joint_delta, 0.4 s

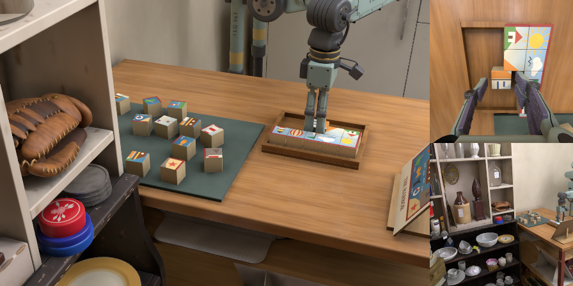R joints -85 107 86 108 72 88 -113, 636 225 58, 0 0 -100, 100 -1 0, 54. Torso joints 578. Base. Camera 1742 383 657, -80 -30 -52, -34 94 -1

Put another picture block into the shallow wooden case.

R458491480547528456489501 B500500500
